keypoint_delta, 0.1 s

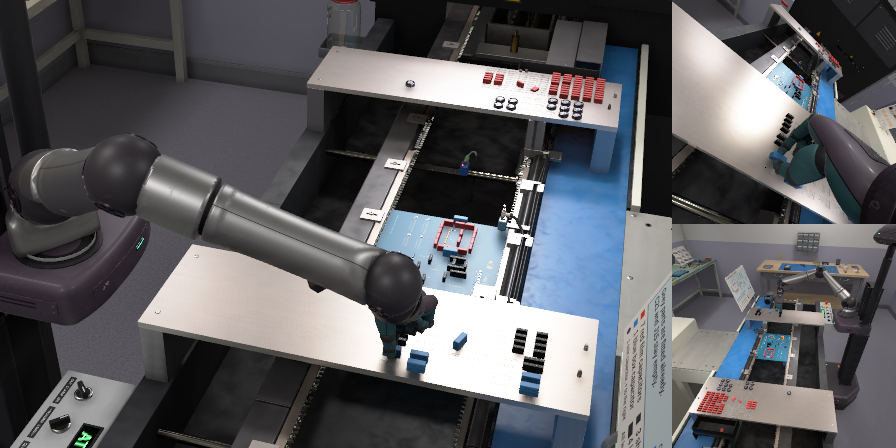R 95 931 1048, 1 100 3, 27 -3 96, 0, tips 15 35 124, 16 56 125, 6 44 72, -10 40 64, -21 39 58. Base. Camera 1196, 1 57 82, 100 -1 0

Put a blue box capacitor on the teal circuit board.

R500494500t501508498i501493498m500500497r500500497l500500497
